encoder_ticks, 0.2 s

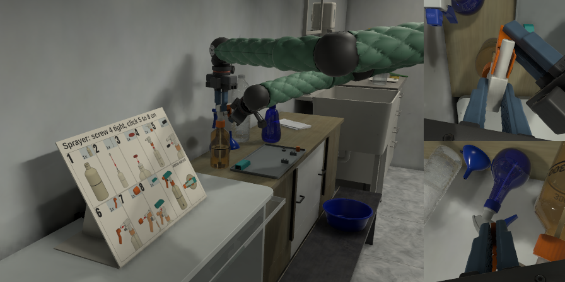R joints 72 -19 -89 44 16 -97 60, 945 291 181, 67 -54 -52, 18 79 -59, 7. L joints 81 40 -83 71 -97 88 -71, 967 348 229, 1 0 -100, -98 20 0, 17. Torso joints 775. Base. Camera 279 1684 535, 46 -84 -28, -88 -48 0
2872,1832,1032,2553,2232,944,2731,7,2975,2505,1101,2858,939,3054,1240,17,775,0,0,2048

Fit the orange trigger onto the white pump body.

2874,1819,1031,2533,2231,952,2723,0,2974,2504,1102,2859,944,3054,1242,0,775,0,0,2048
